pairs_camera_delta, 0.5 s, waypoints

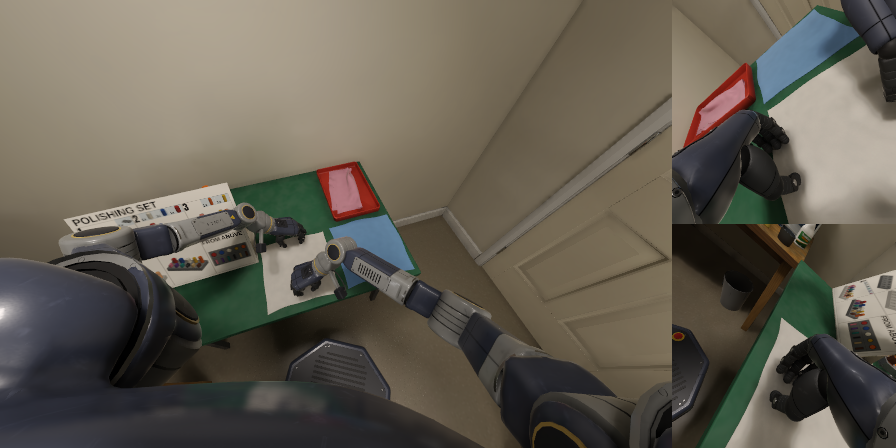R -98 220 743, -3 56 83, -97 19 -17, 22, tips 15 25 123, 21 66 126, 4 58 125, -13 57 121, -28 59 109. L -163 71 843, 1 55 83, -93 30 -19, 44, tips 15 -17 124, 21 -76 125, 4 -76 125, -12 -77 121, -28 -79 109. Base. Head 12 56. Camera 755, 0 -56 -83

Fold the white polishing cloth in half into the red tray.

R: position x=+4 y=+2 z=+4 rotation rx=+0.1 ry=+0.4 rz=-0.3 grip=-22 thumb thumb_x=+4 thumb_y=+38 thumb_z=-15 index index_x=-2 index_y=-29 index_z=-10 middle middle_x=+1 middle_y=-12 middle_z=-5 ring ring_x=+0 ring_y=-6 ring_z=+0 little little_x=+0 little_y=-6 little_z=+0 | L: position x=+0 y=+0 z=+0 grip=-1 index index_x=+0 index_y=+0 index_z=+0 middle middle_x=+0 middle_y=+0 middle_z=+0 ring ring_x=+0 ring_y=+0 ring_z=+0 little little_x=+0 little_y=+0 little_z=+0 | base forward=+0 left=+0 turn_left=+0.0
